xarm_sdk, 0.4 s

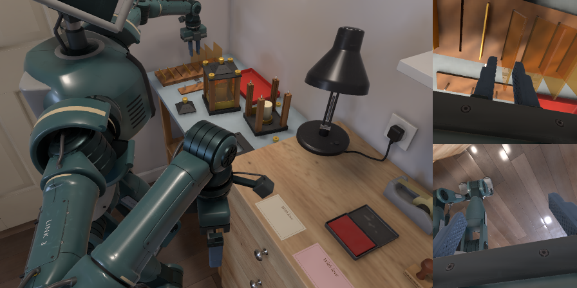R 269 -349 1075, 0 -1 -100, 0 -100 1, 110. L 314 743 891, 1 2 -100, 94 34 1, 22. Base. Camera 236 -692 1597, 9 74 -67, 99 -13 0
right.set_servo_cartesian([269.3, -348.7, 1075.4, 179.7, 0.2, 0.1])
right.set_gripper_position(850)
left.set_servo_cartesian([313.9, 743.3, 890.9, 179.2, -1.1, 109.6])
left.set_gripper_position(171)
base.move(0.0, 0.0, 0.0)

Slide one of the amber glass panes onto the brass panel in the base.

right.set_servo_cartesian([269.2, -348.7, 1075.4, 179.7, 0.2, 0.1])
left.set_servo_cartesian([313.5, 743.0, 888.5, 179.2, -1.1, 109.6])
left.set_gripper_position(1)
base.move(0.1, 0.0, 0.0)
